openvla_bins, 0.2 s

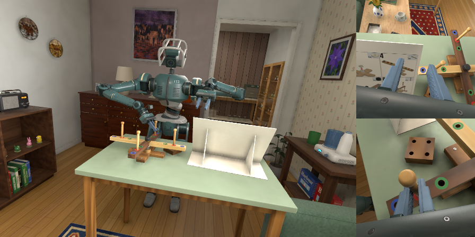R -152 74 1207, 59 79 -16, -41 13 -90, 11. L 135 -66 1029, -36 76 -54, -92 -17 36, 42. Base. Camera 1264, 9 -97 -24

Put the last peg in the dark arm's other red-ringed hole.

128 122 126 136 128 129 0 128 128 128 128 128 128 96 128 128 128
